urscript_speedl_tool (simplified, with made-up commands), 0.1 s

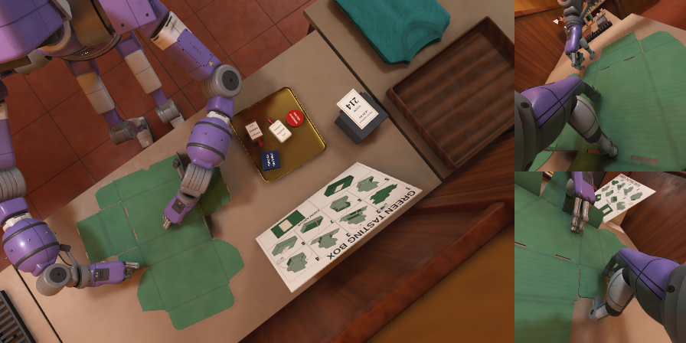R -413 1165 -119, 11 99 0, 99 -11 3, 28, tips 16 17 107, 16 77 108, 6 43 74, -10 40 66. L -247 1163 54, -2 100 -3, 65 3 76, 96, tips 15 12 122, 24 -106 124, 7 -105 125, -10 -40 66. Base. Camera 1179, 0 99 15, 100 0 0

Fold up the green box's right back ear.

right: speedl(in_tool([-0.010, -0.002, 0.009, 0.00, 0.00, 0.00]), a=5)
right: rq_move(179)
right: set_thumb([0.000, 0.000, 0.000])
right: set_index([0.000, 0.000, 0.000])
right: set_middle([0.000, 0.000, 0.000])
right: set_ring([0.000, 0.000, 0.000])
left: speedl(in_tool([0.000, 0.000, 0.000, 0.00, 0.00, 0.00]), a=5)
left: rq_move(0)
left: set_thumb([0.000, 0.000, 0.000])
left: set_index([0.000, 0.000, 0.000])
left: set_middle([0.000, 0.000, 0.000])
left: set_ring([0.000, 0.000, 0.000])
set_base([0.000, 0.000, 0.00])
